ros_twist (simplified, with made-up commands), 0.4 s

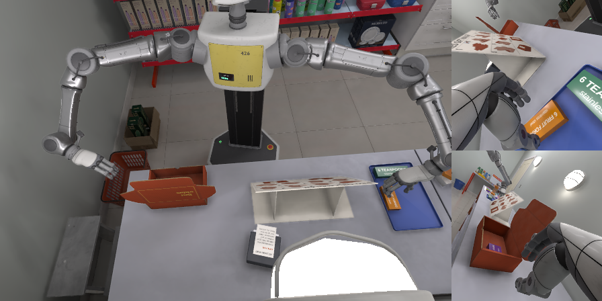R 581 -477 975, 11 41 -91, 23 88 42, 39, tips 14 23 134, 25 78 135, 7 79 135, -11 79 131. L 452 709 875, 26 4 -96, -19 98 -1, 62, tips 12 -12 134, 25 -90 135, 7 -90 135, -11 -90 132. Base. Camera 952 156 1886, -50 -15 -85, -17 98 -7

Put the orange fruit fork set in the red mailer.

right_twist: {linear: {x: 0.000, y: 0.000, z: 0.000}, angular: {x: 0.00, y: 0.00, z: 0.00}}
right_gripper: {position: 0.039}
right_thumb: {thumb_x: 0.000, thumb_y: 0.000, thumb_z: 0.000}
right_index: {index_x: 0.000, index_y: 0.000, index_z: 0.000}
right_middle: {middle_x: 0.000, middle_y: 0.000, middle_z: 0.000}
right_ring: {ring_x: 0.000, ring_y: 0.000, ring_z: 0.000}
left_twist: {linear: {x: 0.007, y: 0.009, z: -0.091}, angular: {x: -0.03, y: 0.10, z: -0.01}}
left_gripper: {position: 0.062}
left_thumb: {thumb_x: 0.000, thumb_y: 0.000, thumb_z: 0.000}
left_index: {index_x: 0.000, index_y: 0.000, index_z: 0.000}
left_middle: {middle_x: 0.000, middle_y: 0.000, middle_z: 0.000}
left_ring: {ring_x: 0.000, ring_y: 0.000, ring_z: 0.000}
cmd_vel: {linear: {x: 0.000, y: 0.000}, angular: {z: 0.000}}
